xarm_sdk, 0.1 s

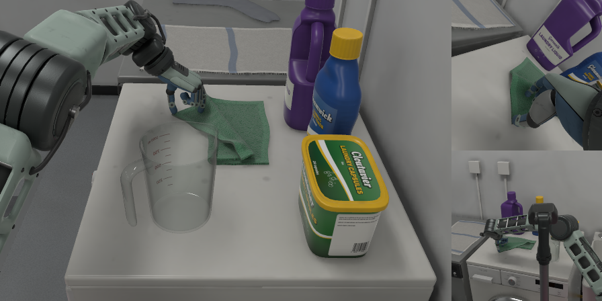R 596 649 869, 2 0 -100, 100 4 2, 28, tips 13 12 105, 13 67 105, 5 37 62, -8 34 56, -18 33 50. Camera 638 -274 1420, 4 81 -58, 100 -2 3
arm.set_servo_cartesian([596.3, 649.1, 869.3, 178.9, -0.1, 92.0])
arm.set_gripper_position(292)
arm.move_thumb(12.8, 11.5, 104.8)
arm.move_index(12.7, 67.0, 105.0)
arm.move_middle(5.4, 36.7, 62.4)
arm.move_ring(-7.9, 33.8, 55.6)
arm.move_little(-18.0, 33.0, 50.1)

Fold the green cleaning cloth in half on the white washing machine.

arm.set_servo_cartesian([596.7, 648.9, 864.1, 178.9, 0.0, 92.0])
arm.set_gripper_position(293)
arm.move_thumb(13.0, 11.0, 104.4)
arm.move_index(12.8, 67.7, 105.0)
arm.move_middle(5.4, 37.1, 62.7)
arm.move_ring(-7.9, 33.8, 54.9)
arm.move_little(-17.9, 33.0, 50.2)
